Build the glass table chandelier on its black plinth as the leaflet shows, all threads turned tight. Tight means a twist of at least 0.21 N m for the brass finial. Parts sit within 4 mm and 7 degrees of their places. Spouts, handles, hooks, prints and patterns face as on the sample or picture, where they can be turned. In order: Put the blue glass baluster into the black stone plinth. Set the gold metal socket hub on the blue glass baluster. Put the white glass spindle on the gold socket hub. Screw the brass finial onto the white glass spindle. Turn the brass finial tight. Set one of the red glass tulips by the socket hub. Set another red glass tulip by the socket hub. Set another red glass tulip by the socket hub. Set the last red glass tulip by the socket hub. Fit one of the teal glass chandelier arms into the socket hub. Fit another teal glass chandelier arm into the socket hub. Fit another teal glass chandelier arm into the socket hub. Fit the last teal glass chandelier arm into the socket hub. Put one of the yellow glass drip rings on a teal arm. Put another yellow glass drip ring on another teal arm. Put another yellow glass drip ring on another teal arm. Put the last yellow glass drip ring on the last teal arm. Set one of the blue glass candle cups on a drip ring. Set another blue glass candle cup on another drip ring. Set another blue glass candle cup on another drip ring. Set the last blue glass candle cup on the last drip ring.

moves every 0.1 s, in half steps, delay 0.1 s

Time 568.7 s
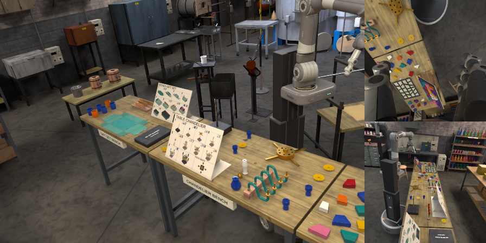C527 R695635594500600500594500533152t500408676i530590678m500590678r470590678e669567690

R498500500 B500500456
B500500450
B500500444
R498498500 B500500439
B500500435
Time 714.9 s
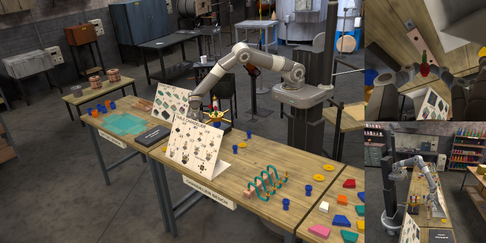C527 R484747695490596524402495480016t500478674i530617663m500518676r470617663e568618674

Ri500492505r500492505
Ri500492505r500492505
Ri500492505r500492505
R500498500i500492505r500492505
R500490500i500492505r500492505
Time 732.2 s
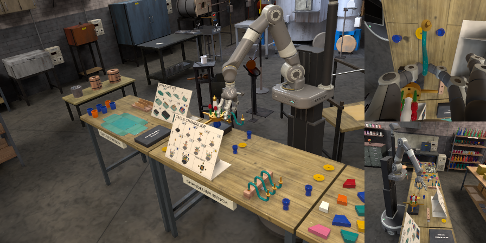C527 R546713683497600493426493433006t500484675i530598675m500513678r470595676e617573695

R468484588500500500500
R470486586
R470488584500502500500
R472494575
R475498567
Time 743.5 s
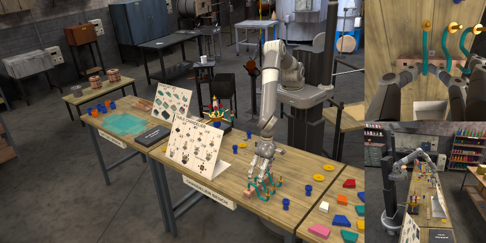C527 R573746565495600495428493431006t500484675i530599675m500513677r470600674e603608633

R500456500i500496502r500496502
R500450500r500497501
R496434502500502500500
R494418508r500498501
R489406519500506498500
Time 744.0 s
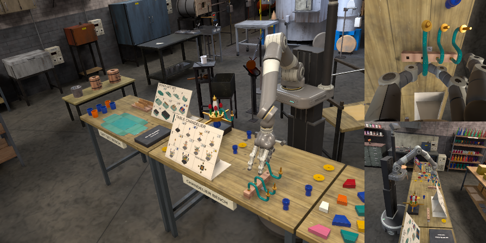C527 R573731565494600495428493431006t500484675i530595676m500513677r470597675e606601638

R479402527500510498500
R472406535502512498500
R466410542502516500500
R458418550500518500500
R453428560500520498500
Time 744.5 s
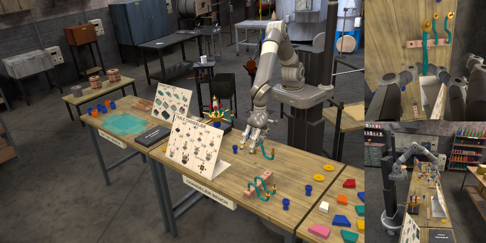C527 R564703576494600495419492442006t500484675i530595677m500513677r470596676e612586654

R445438567502524498500
R441446571502526498500
R441456573500526498500
R440462577500528500500
R438466581502530500500
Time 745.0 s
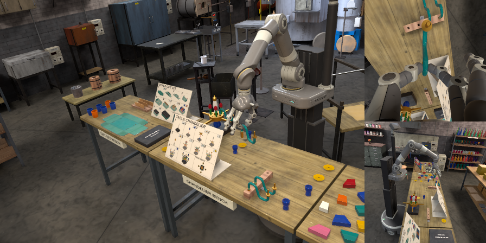C527 R548689596494600496407493464006t500484675i530595677m500513677r470596676e613580665

R440468581502528500500
R442470583500528500500
R446470587500530500500
R452468588500530500500
R454468588500530500500
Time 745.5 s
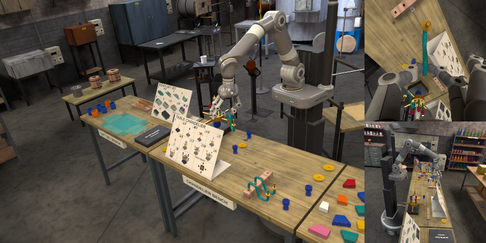C527 R533680620494600498401494492006t500484675i530595677m500513677r470596676e614577674

R458470590500530500500
R461468594500530500500
R465468596500528500500
R469468596500528500500
R473468595500530500500
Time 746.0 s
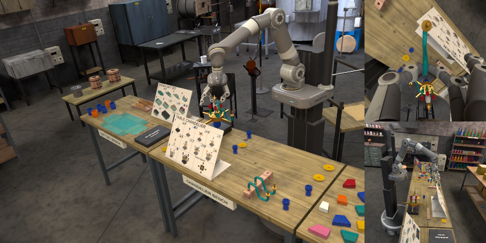C527 R522671646494600499402494520006t500484675i530595677m500513677r470596676e615575681

R477468597500530500500
R483468599500530500500
R485470601500528502500
R487476601500528502500
R489484599500528500500
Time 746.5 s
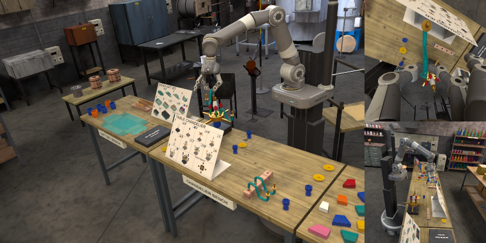C527 R518664671493600500411493545006t500484675i530595677m500513677r470596676e618573687

R491498595500526500500
R490514591500526500500
R492530586500524500500
R492542576500520502500
R493554566502516502500
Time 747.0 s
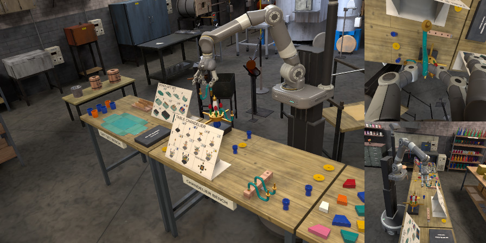C527 R515669699492600501426494567006t500484675i530595677m500513677r470596676e615574692

R497564554502512500500e477508513
R498568544500510500500
R498572538500508502500
R497572530500506502500
R499572522500504502500
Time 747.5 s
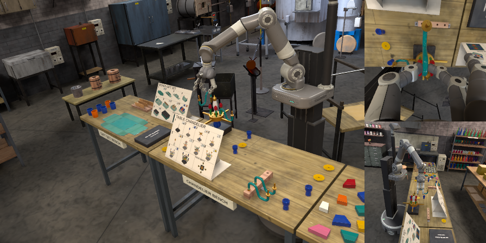C527 R514688711493600502432494573006t500484675i530595677m500513677r470596676e607577695

R501572518500504502500
R501572516
R501568514
R500560510
R502544506
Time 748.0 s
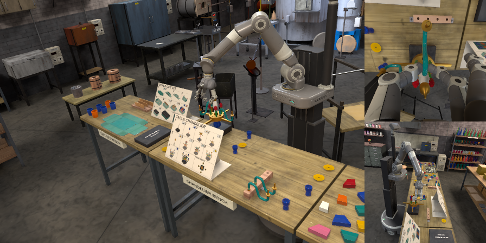C527 R514708715492600502433493574006t500484675i530595677m500513677r470596676e598582695

R502528502
R500512500
hold
hold
hold
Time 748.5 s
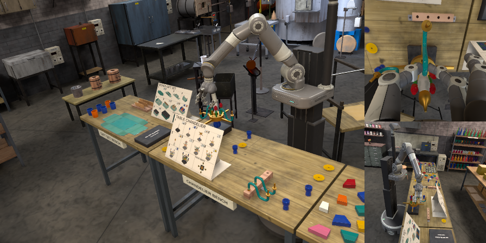C527 R514712716492600502434493574006t500484675i530595677m500513677r470596676e596583696

R500500500
R498502498
R498504496
R498506494498502498500
R498508496
R498510500500500500500
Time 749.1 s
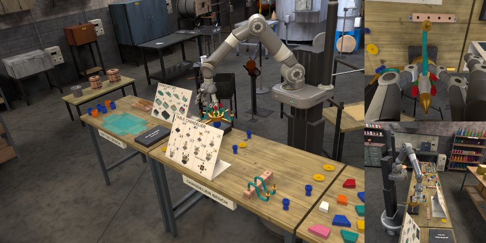C527 R513713715493600501434494575006t500484675i530595677m500513677r470596676e595584695

R500510500
R502510500
R502510500
R502510502
R502510502
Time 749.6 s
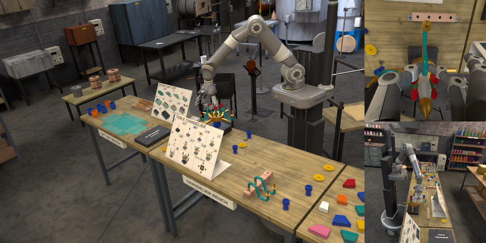C527 R513716715493600502434494575006t500484675i530595677m500513677r470596676e593585695

R502510500
R500510500
R500510500
R500508500
R500508498
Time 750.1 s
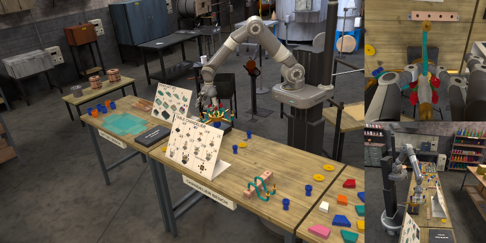C527 R513719715493600502434494575006t500484675i530595677m500513677r470596676e592586696

R500506498
R500506500
R502506500
R502504500
R500502500
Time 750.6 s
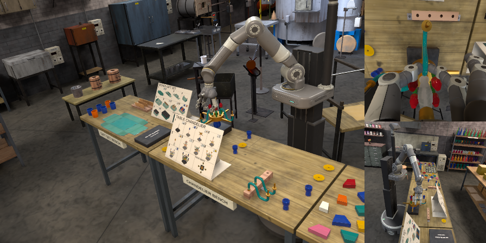C527 R513721715493600502434494575006t500484675i530595677m500513677r470596676e591587696

hold
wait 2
Rt500512495m500481492
R500498500t500501500m500499500
R500496500t500498500m500501500
Rt500497500m500502500
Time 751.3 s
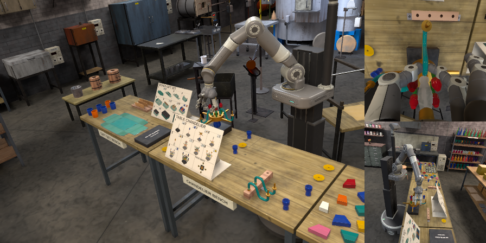C527 R513721715493600502434494575007t500483675i530595677m500514678r470596676e591587696

R502496500t500496499m500503499
R500496500t500493500i500509496m500507500r500508496
R500488500i500517491m500507500r500517490
R500478500i500517490r500521487
R502464498i500515490r500519487
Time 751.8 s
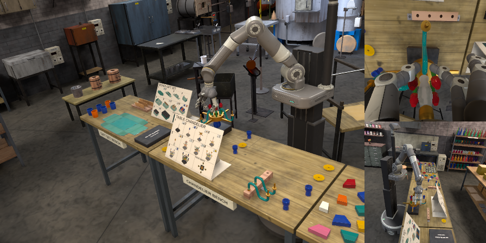C527 R513720715493600502434494575021t500477675i530602673m500521678r470602673e592586696

R504454494500498500500i500513491r500513490
R509452474500492500500i500512491r500508493
R516452449500486498500
R522460425502478498500i500504496r500503498
R528470409502474498500t500498500m500501500
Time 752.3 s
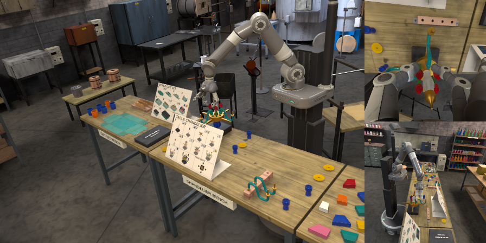C527 R516706707493600501428494569025t500475676i530623659m500523678r470623658e602580692

R529478402500472498500
R529484402500472498500t500499500
R529488402500472500500
R529492400500472500500
R529492400500472498500
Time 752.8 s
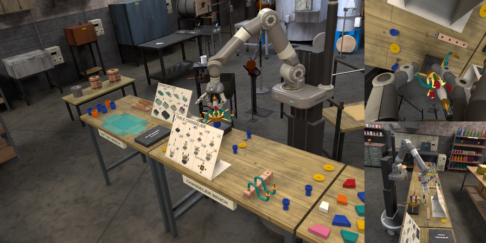C527 R524701680493600500412493547028t500473676i530624657m500524678r470625657e611576687

R531494400500472498500
R531496400500472498500
R531496400500472500500
R529498400500470500500
R529498400500470500500
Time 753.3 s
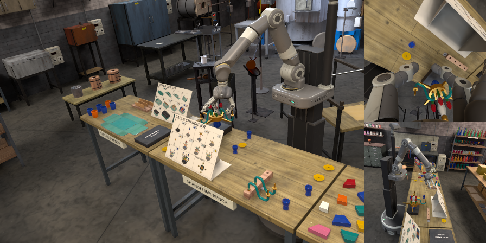C527 R533700651493600499402494521028t500473676i530624657m500524678r470625657e614576680

R529500400500472500500
R529500400500472500500
R531500402500472500500
R529500404500472500500
R529502404500472500500
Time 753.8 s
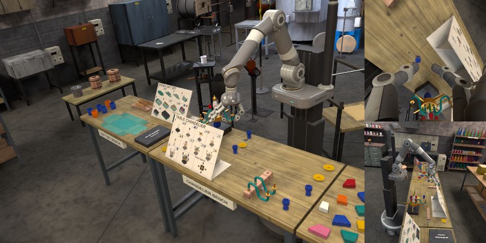C527 R540700626494600498400494496028t500473676i530624657m500524678r470625657e614577674

R527506405500472500500
R527508407500474500500
R528510409498474500500
R528512411498474500500
R528516413500474500500
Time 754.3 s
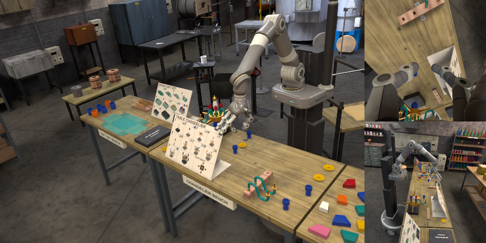C527 R549702597494600497406494467028t500473676i530624657m500524678r470625657e610583661

R526522415500476500500e480530461
R526526417498476500500
R524530421498478500500
R522534425498478502500
R521542429498480502500
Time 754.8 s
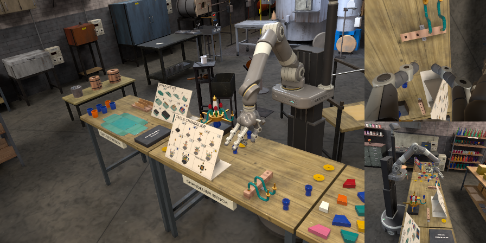C527 R556708576495600497415494448028t500473676i530624657m500524678r470624657e606591651

R519548435500482502500
R517556445500484500500
R514562453498486500500
R510566463498490500500
R507568474498492502500
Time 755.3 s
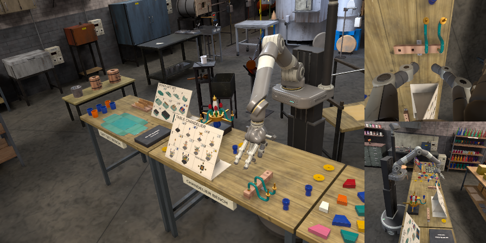C527 R561724558496600496426494433028t500473676i530624657m500524678r470625657e602606636

R505566484
R504562492498498500500
R502546498
R500530500
R500512500
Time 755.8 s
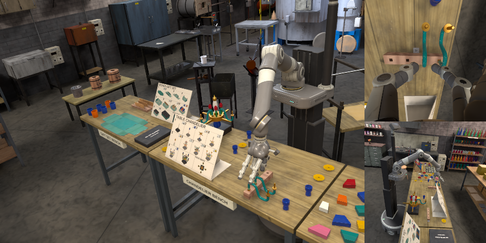C527 R562740554495600496428494431028t500473676i530624657m500524678r470624657e600614631

R500504500
hold
hold
R498508502
R498518502t500503500m500497500
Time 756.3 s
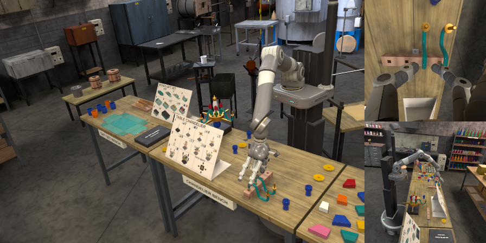C527 R562742554495600495428493431028t500473676i530624657m500524678r470624657e599615630

R498528502t500505499i500498502m500492498r500498501
R498530502t500502500i500501500m500498500r500500499
R500524500500498500500t500506498i500498502m500490497r500498501
R500514500t500500501i500501499m500502501r500502499
R500506500
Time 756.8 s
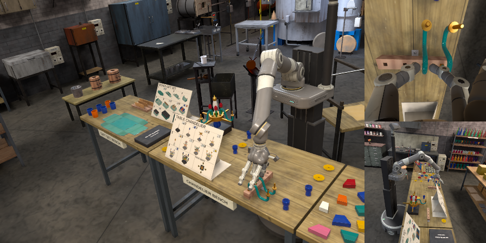C527 R562749554495600495428493431016t500478675i530623659m500517677r470623658e598619629

Rt500498501
hold
R500500502t500504500i500503497m500496500
Rt500505500m500495500
R500502500t500505500m500495500
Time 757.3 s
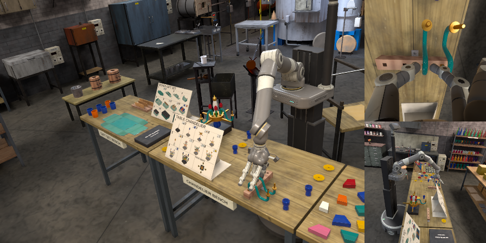C527 R562749555495600495428493431018t500478676i530622660m500519678r470624657e598619628

Rt500505500m500495500
R500500500t500505500m500495500
Rt500501500m500499500
Rt500509496i500502498m500486494r500498501
Rt500517492i500498501m500472486r500495504
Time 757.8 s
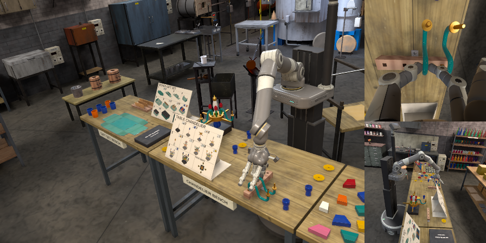C527 R562749555495600495428493431009t500483676i530621660m500515678r470624658e598619628

Rt500524487i500494505m500463478r500492507
Rt500523488i500493505m500464479r500493506
Rt500524488i500494504m500464479r500494504
Ri500496503r500494504
Rt500523489i500499501
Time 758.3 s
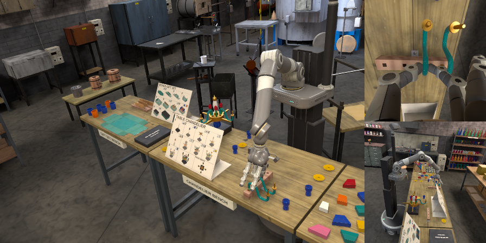C527 R562750554495600495428493431006t500484675i530608670m500514677r470610669e598619628

R500498500
R500488500
R500478500
R502468500r500503498
R502462500
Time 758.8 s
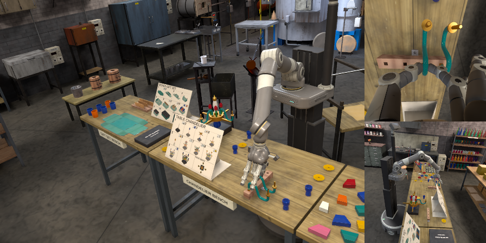C527 R562746554495600495428493431006t500484675i530608670m500514677r470604673e598618629

R500456500
R498450504
R495434514500496500500
R491422528500494500500
R484418547502490500500
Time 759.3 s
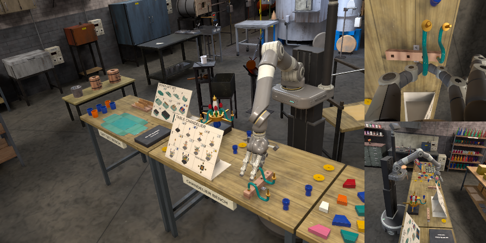C527 R561731556495600495430493429006t500484675i530608670m500514677r470604673e601610634

R477422563502484498500
R470432576502482498500
R468442584502480498500
R466450588502478498500
R466458592502478498500
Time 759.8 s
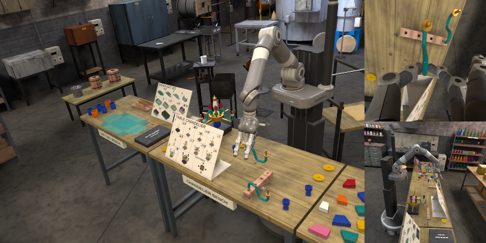C527 R554712576496600495442493419006t500484675i530608670m500514677r470604673e601594650

R465464594504478498500
R465468594504476498500
R465472596502476498500
R465474598502476498500
R467474600502476498500e503478560
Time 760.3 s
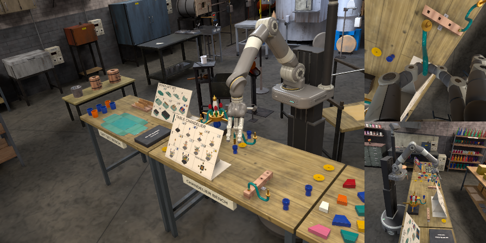C527 R543702605499600495465495407006t500484675i530608670m500514677r470604673e602584671

R471474600502476498500
R473476599502476498500
R477476599502476500500
R479474599502476500500
R483472601502476498500
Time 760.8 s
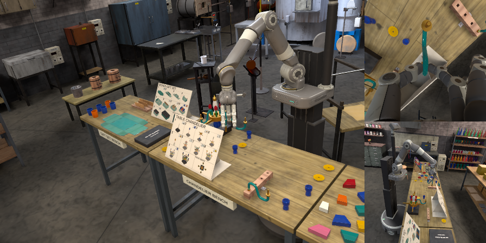C527 R536695633500600496488496401006t500484675i530608670m500514677r470604673e607578686

R487474603502476498500
R487474603500476498500
R491474603500476498500
R495474602502476498500
R499474602502476498500
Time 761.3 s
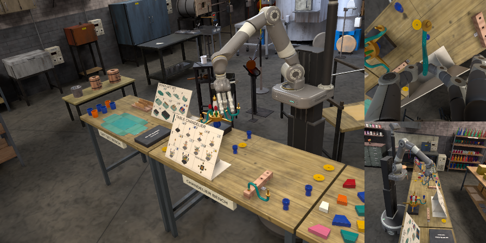C527 R533689659502600496509495401006t500484675i530608670m500514677r470604673e613574694

R501476602502476498500
R505476604502476498500
R507474604502476498500
R509476602500476498500
R509478600500478498500
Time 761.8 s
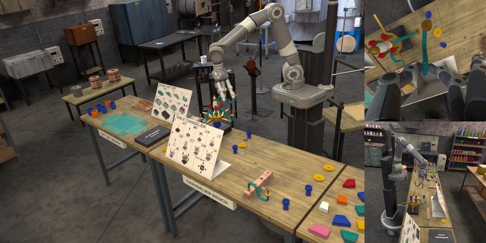C527 R535681688504600497532495406006t500484675i530608670m500514677r470604673e621572701

R509484600500478498500
R509490598502476498500
R509502596502478498500
R508512592500478498500
R506526586500480498500
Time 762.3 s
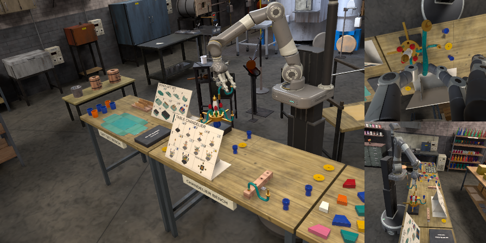C527 R537679716506600497552494415006t500484675i530608670m500514677r470604673e623571705

R502540576500482500500
R499554562500484500500
R498564548500488500500
R496572532502492500500
R495572518502494500500e465520530
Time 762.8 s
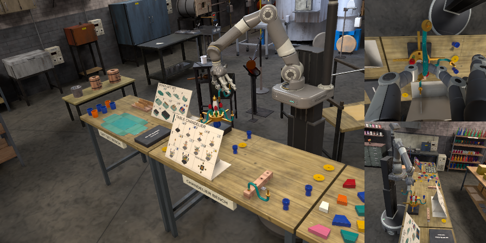C527 R538694734507600497565493424006t500484675i530608670m500514677r470604673e616574713

R494570508
R494564504
R496548500
R498530498
R500512498
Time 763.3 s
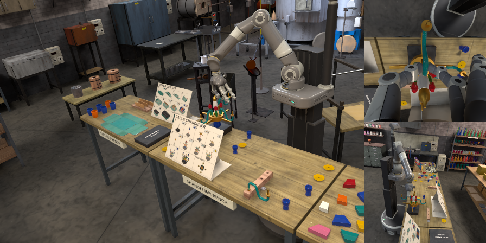C527 R536711736508600497566493425006t500484675i530608670m500514677r470604673e606580720

hold
hold
R500500500
hold
hold
R500500502
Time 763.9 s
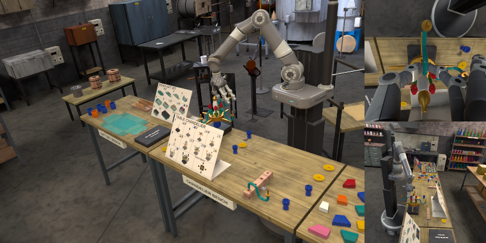C527 R536712735508600498566493425006t500484675i530608670m500514677r470604673e606581720

R502502504
R502506506498498498500
R500508506
R500508504
R502508502
